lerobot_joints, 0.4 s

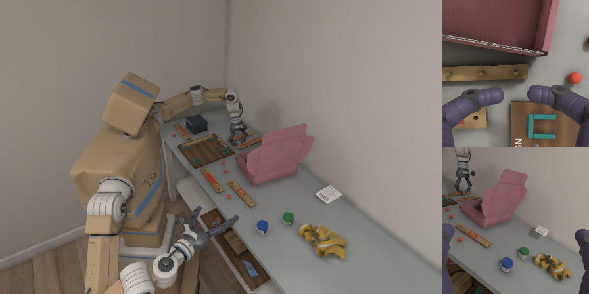R joints 8 54 36 130 -61 27 152, 370 -261 346, 51 86 -7, 83 -46 33, 126, tips 0 -74 146, 0 74 147. L joints 95 57 -88 67 -82 11 139, 471 444 106, 18 -23 -96, -79 -61 0, 22, tips 0 20 130, 0 -19 130. Torso joints 459. Base. Camera 392 -795 1030, -2 79 -61, 100 4 3
{"right_j1.pos": 7.7, "right_j2.pos": 53.9, "right_j3.pos": 36.1, "right_j4.pos": 129.5, "right_j5.pos": -61.0, "right_j6.pos": 26.8, "right_j7.pos": 152.4, "right_grip.pos": 100, "right_thumb_x.pos": 0.0, "right_thumb_y.pos": -74.4, "right_thumb_z.pos": 146.1, "right_index_x.pos": 0.0, "right_index_y.pos": 73.6, "right_index_z.pos": 146.7, "left_j1.pos": 95.1, "left_j2.pos": 56.7, "left_j3.pos": -87.7, "left_j4.pos": 66.9, "left_j5.pos": -82.2, "left_j6.pos": 10.8, "left_j7.pos": 139.4, "left_grip.pos": 17, "left_thumb_x.pos": 0.0, "left_thumb_y.pos": 19.7, "left_thumb_z.pos": 130.2, "left_index_x.pos": 0.0, "left_index_y.pos": -18.7, "left_index_z.pos": 130.4, "t1.pos": 458.6, "forward.pos": 0.0, "left.pos": 0.0, "turn_left.pos": 0.0}

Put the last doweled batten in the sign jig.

{"right_j1.pos": 7.5, "right_j2.pos": 53.8, "right_j3.pos": 36.0, "right_j4.pos": 129.5, "right_j5.pos": -61.0, "right_j6.pos": 26.7, "right_j7.pos": 152.1, "right_grip.pos": 100, "right_thumb_x.pos": 0.0, "right_thumb_y.pos": -74.4, "right_thumb_z.pos": 146.1, "right_index_x.pos": 0.0, "right_index_y.pos": 73.6, "right_index_z.pos": 146.8, "left_j1.pos": 91.5, "left_j2.pos": 55.7, "left_j3.pos": -94.2, "left_j4.pos": 67.0, "left_j5.pos": -72.5, "left_j6.pos": 12.5, "left_j7.pos": 140.8, "left_grip.pos": 17, "left_thumb_x.pos": 0.0, "left_thumb_y.pos": 19.6, "left_thumb_z.pos": 130.3, "left_index_x.pos": 0.0, "left_index_y.pos": -19.2, "left_index_z.pos": 131.2, "t1.pos": 460.3, "forward.pos": 0.2, "left.pos": -0.1, "turn_left.pos": 0.0}
